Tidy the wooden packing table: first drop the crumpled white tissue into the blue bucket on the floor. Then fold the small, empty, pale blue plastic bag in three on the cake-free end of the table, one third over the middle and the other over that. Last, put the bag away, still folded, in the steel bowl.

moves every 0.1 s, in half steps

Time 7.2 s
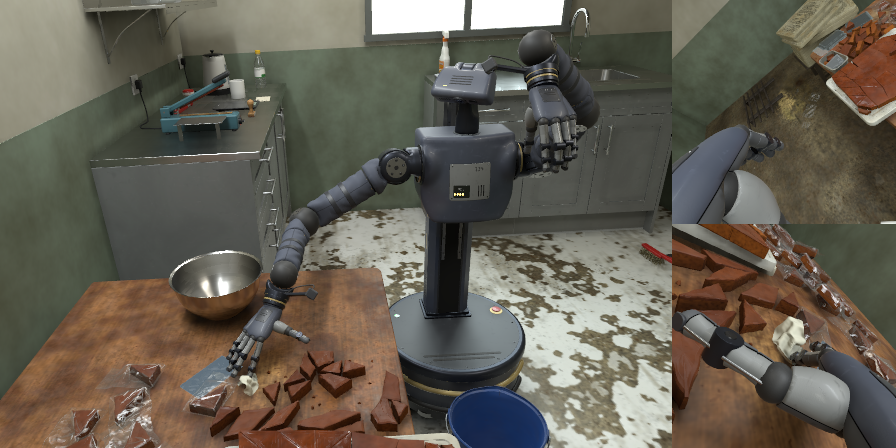C525 R449710505499599483446486417096t623524543i523622616m504653602r483645598l462624584e468665614 L599581497500600500497500600096t515512623i521394624m504394625r487393622l472396602e648576568

hold
R500502500
hold
R500500500
R500486500
R500468498
R491450483506502499500
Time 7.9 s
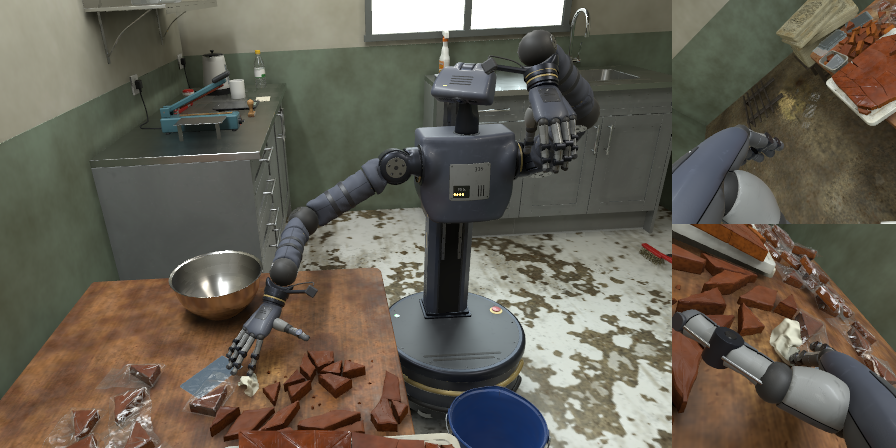C525 R448707504500599484446486417096t623524543i523620617m504653602r483645598l462624584e467664614 L599581497500600500497500600096t515512623i521394624m504394625r487393622l472396602e648576568

R483442465512504500500
R478442451516504499500
R478448447516504499500
R483456456515504501500
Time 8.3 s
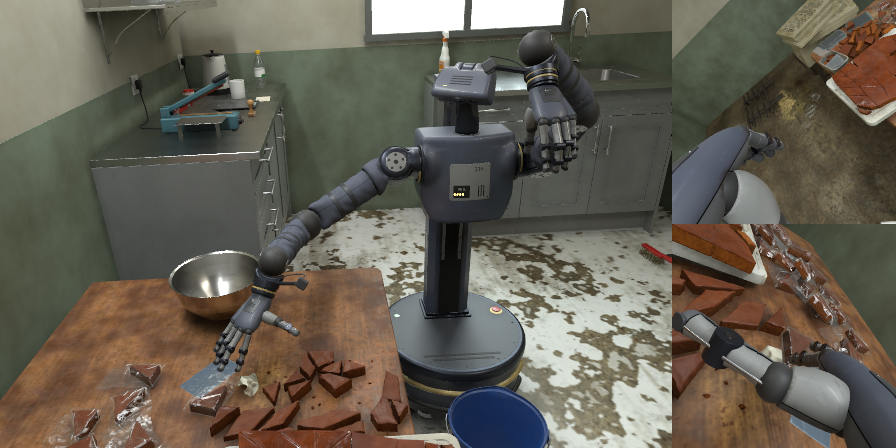C525 R444695496501600495444496417096t623524543i523620618m504653602r483645598l462624584e471660597 L599581497500600500497500600096t515512623i521394624m504394625r487393622l472396602e648576568

R488466468511504502500
R492480481506502501500
hold
R500498500
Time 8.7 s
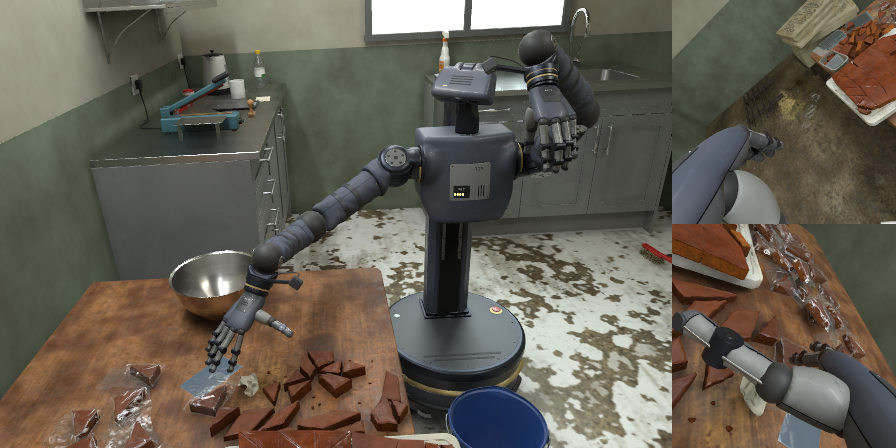C525 R442691491500600501443501418096t623524543i523620618m504653602r483645598l462624584e475657588 L599581497500600500497500600096t515512623i521394624m504394625r487393622l472396602e648576568

hold
hold
hold
Rt500499502
Rt493488523i500497502m500495505r500496504l500499501
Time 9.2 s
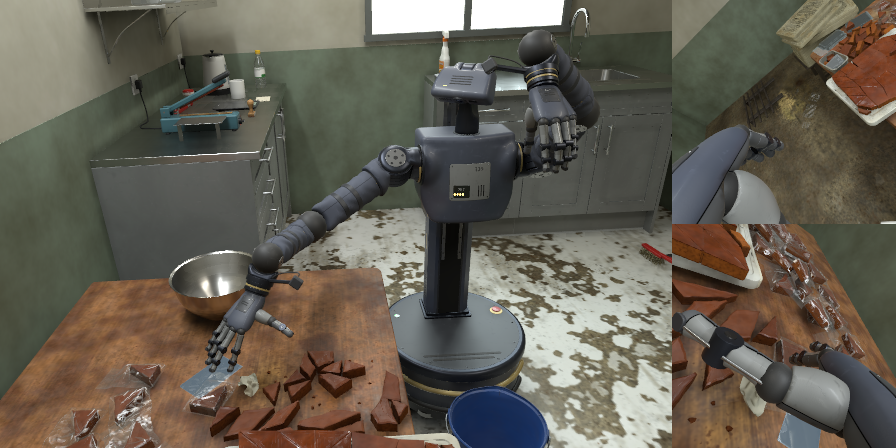C525 R442691491500600500443500418096t623523543i523620618m504653602r483645598l462624584e475657588 L599581497500600500497500600096t515512623i521394624m504394625r487393622l472396602e648576568

Rt474475549i501492504m501485513r501465521l503485513
Rt447470562i501488506m502469520r505416512l510449519
Rt421477553i501490505m502465517r507406470l515423492
Rt425489530m501471509r506439450l512438464
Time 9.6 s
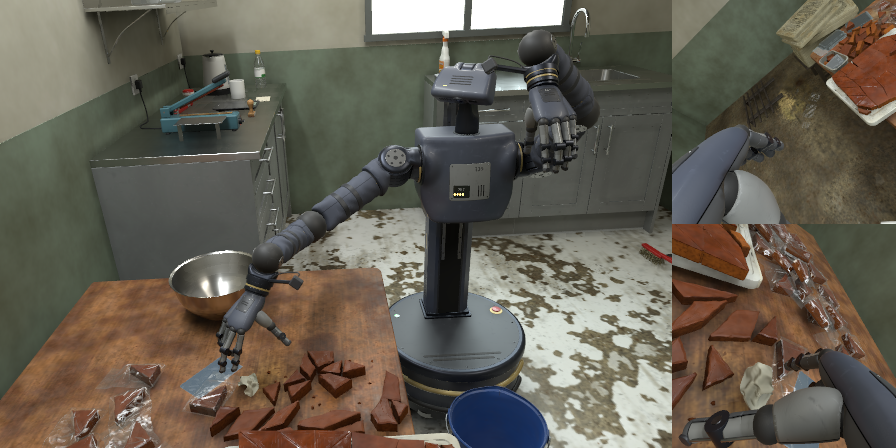C525 R442691491500600500443500418096t568490612i524609623m506622623r488558607l464565602e474657588 L599581497500600500497500600096t515512623i521394624m504394625r487393622l472396602e648576568

Ri500497501m500484503l515474459
Rr501498487l505496480
Rt489501500r500500494l501499494
R500500500t493507501i500494500m500493499l500500497
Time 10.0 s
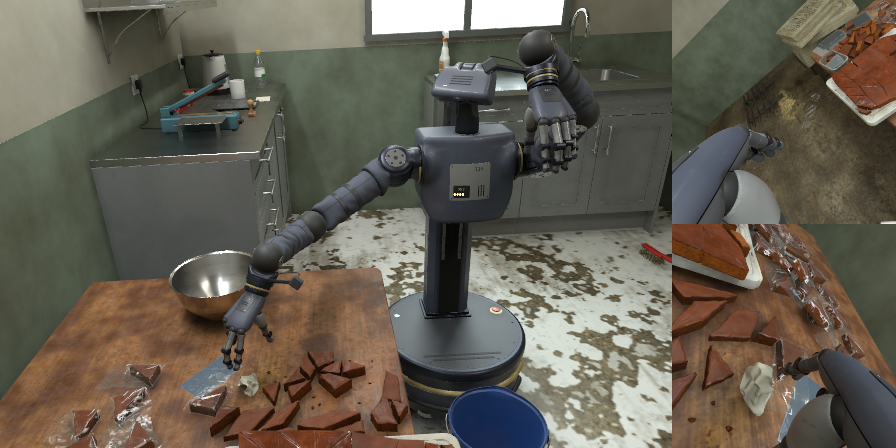C525 R442691491500600500443500418096t520487623i524603625m506607626r490540569l479539562e474657588 L599581497500600500497500600096t515512623i521394624m504394625r487393622l472396602e648576568

R500502498t495512501i500489500m500488499
R501502494500498500500t499515501i500489500m500488500
R502504491t500513500i500490499m500487500
R502506487500496500500t500513500i500489500m500487501
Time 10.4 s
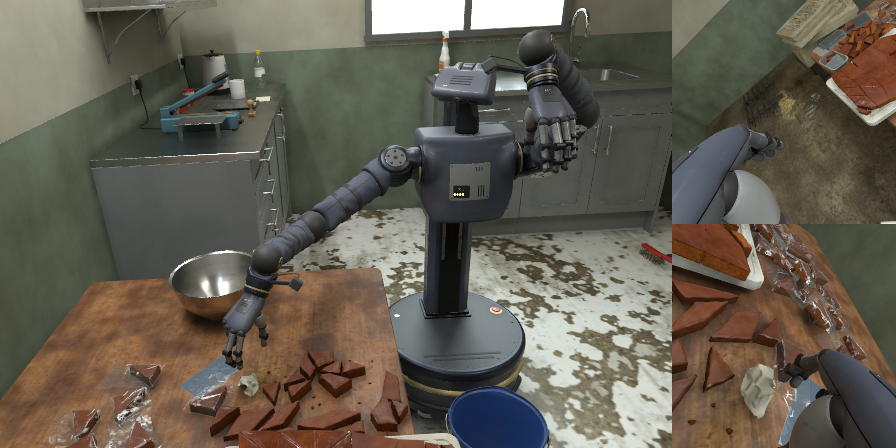C525 R442691490500600500443500418076t515502624i524591625m506594625r490540567l479539560e475657587 L599581497500600500497500600096t515512623i521394624m504394625r487393622l472396602e648576568

R501508485498494500500t500507500i500490500m500488500
R501510485498494500500t500506500m500495500
R499510486500496500500t500502500i500499500
R501508485500496500500t500511499i500496499m500496499r500501498l500500499
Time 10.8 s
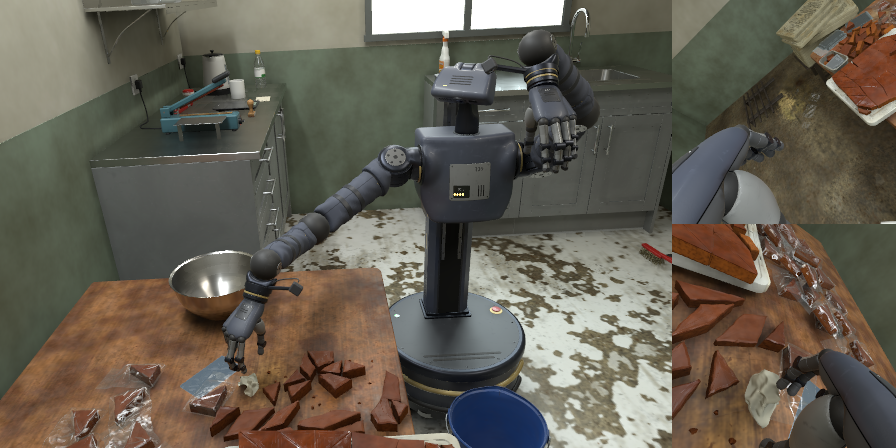C525 R442693487500600500447500415054t515512624i524580625m506582625r490540567l479539560e477657584 L599581497500600500497500600096t515512623i521394624m504394625r487393622l472396602e648576568

R501508485500494500500t500499500i500499500m500499500r500501500l501500500
R499508484500494500500t500508500i500495500m500495500r500500499l500500499
R501508484500496500500t500498500i500501500m500500501r500500501l500500501
R501510485500496500500
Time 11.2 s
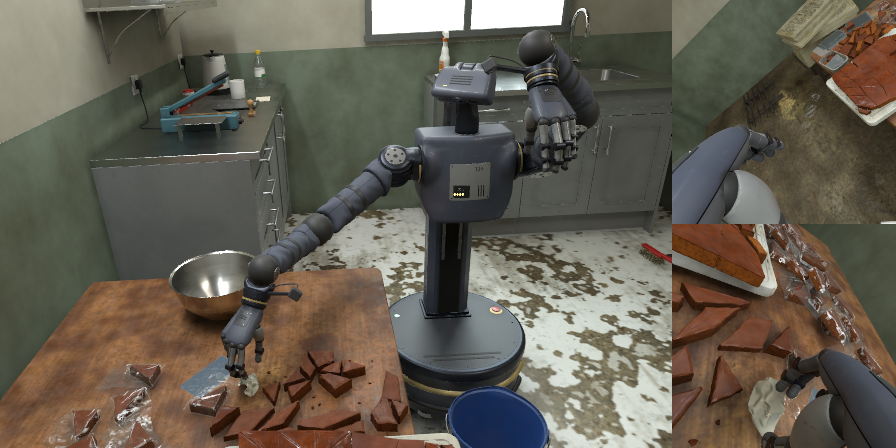C525 R443695483501600500450500413044t515518624i524577625m506578625r490540566l479539559e480656580 L599581497500600500497500600096t515512623i521394624m504394625r487393622l472396602e648576568

R500512488500496502500t500496500
R502514491500496500500
R501516494
R499518496
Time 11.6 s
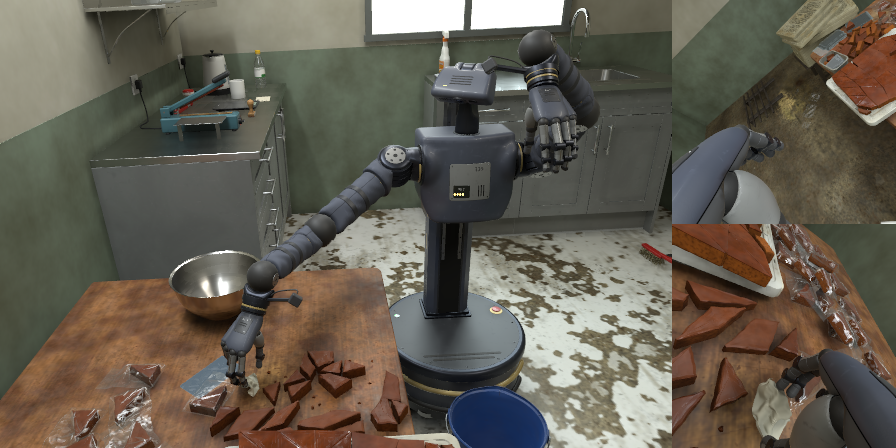C525 R443698481500600500452501412050t515515624i524579625m506579626r490540566l479539560e482655577 L599581497500600500497500600096t515512623i521394624m504394625r487393622l472396602e648576568

R500518498
R500518500
R500516500
R500516502
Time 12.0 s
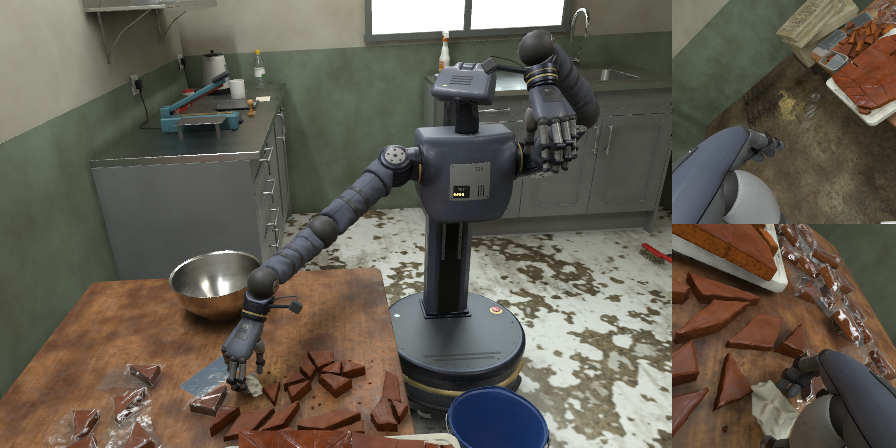C525 R443702481500600500452501412050t515514624i524579625m506579626r490540566l479539560e483656577 L599581497500600500497500600096t515512623i521394624m504394625r487393622l472396602e648576568

R500514502
R500510500
R500506500
R500504500
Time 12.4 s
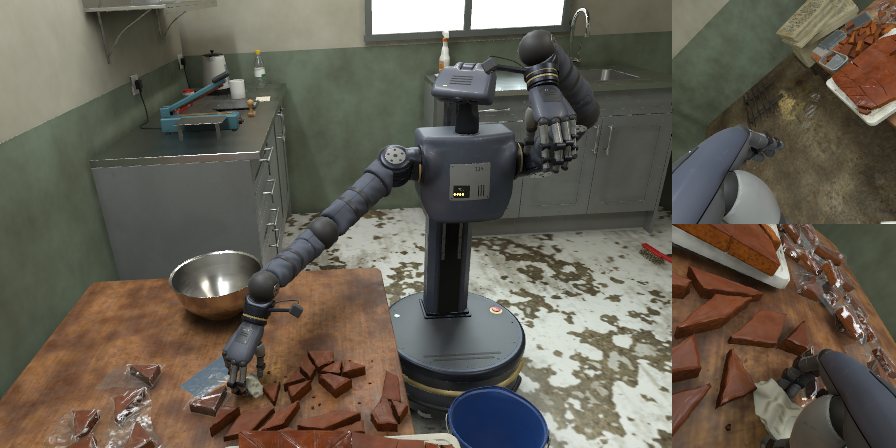C525 R443705481500600500452500412050t515514624i524579625m506579625r490540566l479539560e483657577 L599581497500600500497500600096t515512623i521394624m504394625r487393622l472396602e648576568

Rm500501500
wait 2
Rt500505500i500496500m500496500
R500504500500500500500
Rt500505500i500496500m500495500
Rt500505500i500496500m500496500
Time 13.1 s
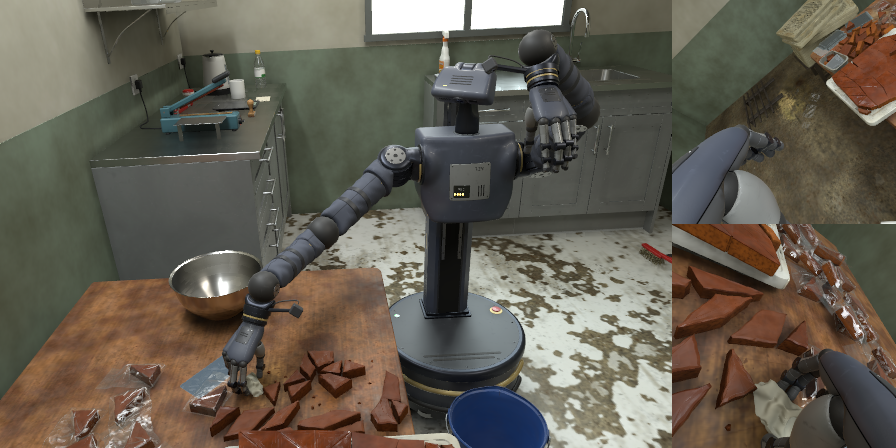C525 R443705481500600500452500412044t515516624i524576625m506575625r490540566l479539560e483657577 L599581497500600500497500600096t515512623i521394624m504394625r487393622l472396602e648576568

Ri500496500m500496500
Rt500505500i500496500m500496500
R500504500t500505500i500496500m500496500
Rt500505500i500496500m500496500
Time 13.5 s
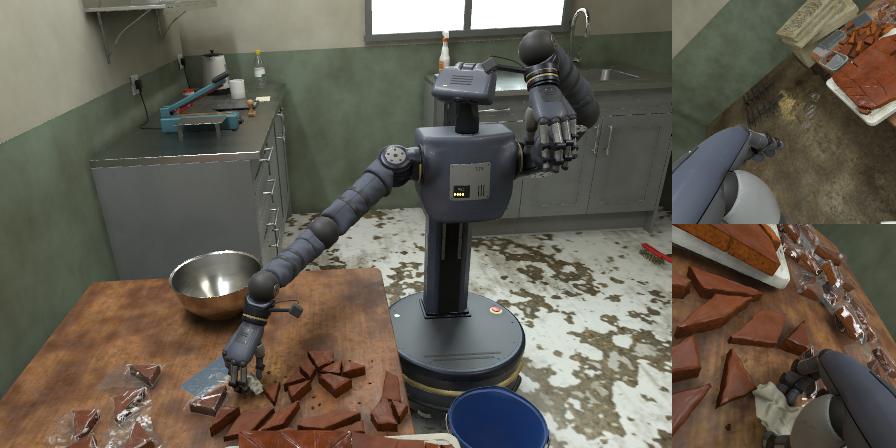C525 R443705481500600500452500412036t515519625i524570625m506569625r490540566l479539560e484657576 L599581497500600500497500600096t515512623i521394624m504394625r487393622l472396602e648576568

R500504500t500506499i500497500m500496500
Ri500496500m500496500
Rt500506500m500496500
Ri500496500m500496500
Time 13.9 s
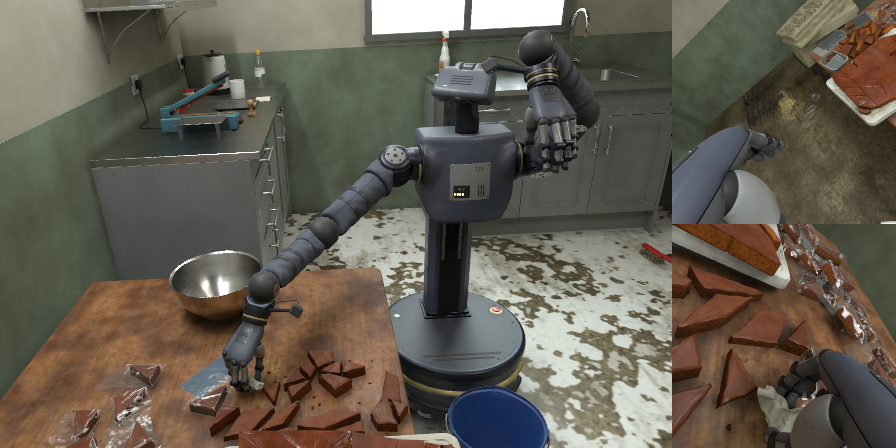C525 R443705481500600500452500412027t515523624i524566625m506564625r490540566l479539560e483657577 L599581497500600500497500600096t515512623i521394624m504394625r487393622l472396602e648576568

Rt500505500i500496500m500496500
Rt500506499i500496500m500496500
Rt500507499i500496500m500495500
Rt500506500i500496500m500495500
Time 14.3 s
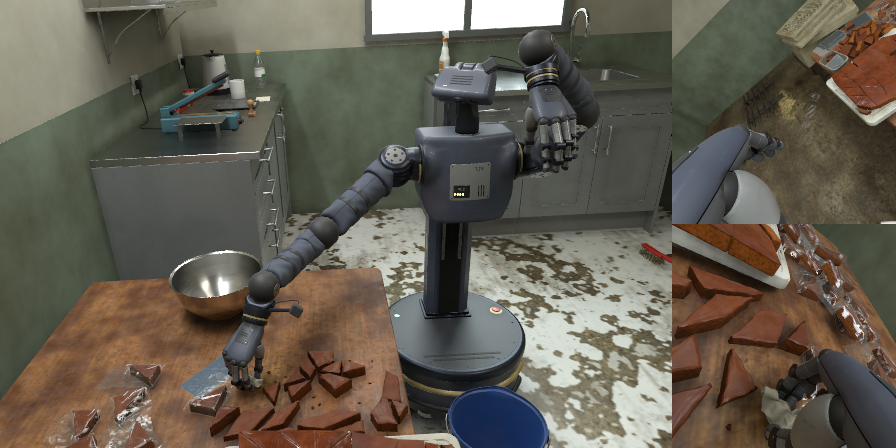C525 R443705481500600500452500412018t515527624i524561625m506559625r490540566l479539560e483657577 L599581497500600500497500600096t515512623i521394624m504394625r487393622l472396602e648576568

Ri500496500m500495500
Rt500505500i500496500m500495500
Rt500506500i500496500m500495500
Rt500507500i500496500m500495500
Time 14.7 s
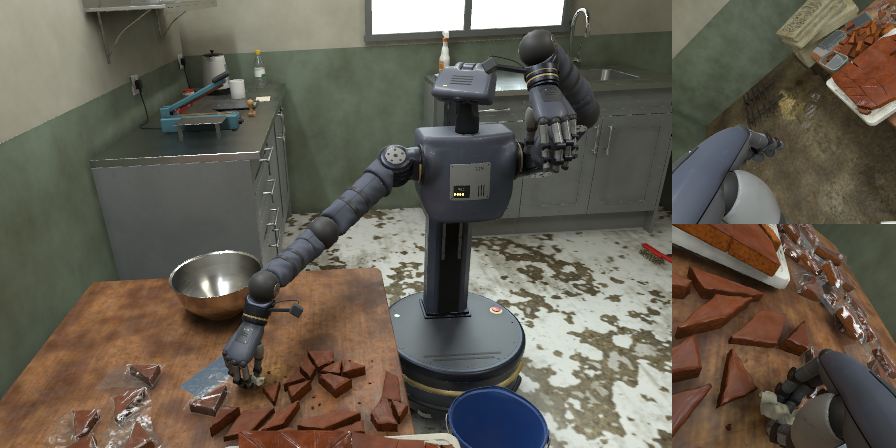C525 R443705481500600500452500412010t515530625i524556625m506553625r490540566l479539560e483657577 L599581497500600500497500600096t515512623i521394624m504394625r487393622l472396602e648576568

Rt500507499i500495500m500495500
Rt500508499i500495500m500495500
Rt500507500i500495500m500497500
Rt500507500i500495499
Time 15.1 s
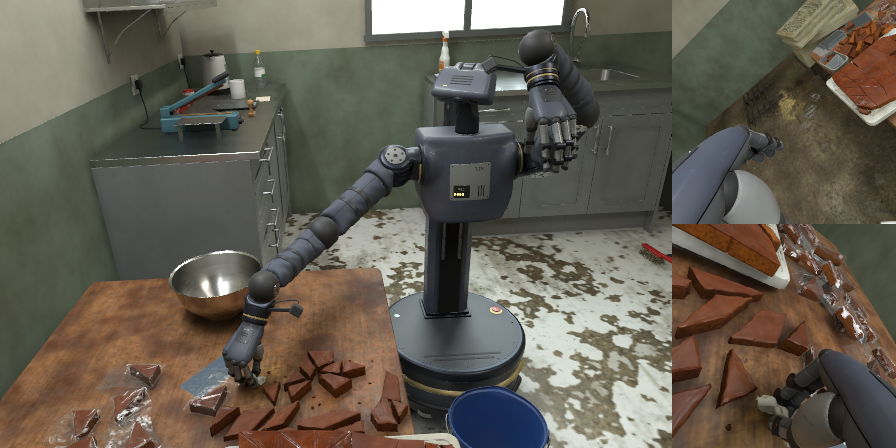C525 R443704481500600500452500412000t515536625i524550626m506548626r490540566l479539560e483657577 L599581497500600500497500600096t515512623i521394624m504394625r487393622l472396602e648576568

Rt500508499
Rt500510499
Rt501510498i499498499m500497498
Rt502523491i497491496m499490494r500500498l500500498
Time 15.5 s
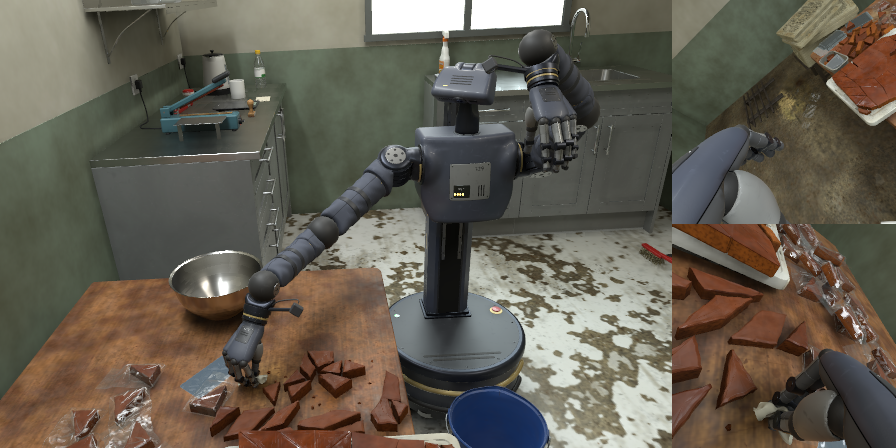C525 R443704481500600500452500412000t515538627i524548625m507549627r490540566l479539560e483657577 L599581497500600500497500600096t515512623i521394624m504394625r487393622l472396602e648576568

Rt504537484i494485493m498484490r500500497l501500497
Rt505543479i493483491m496481488
Ri492484492r500500497l501501497
Rr500500497
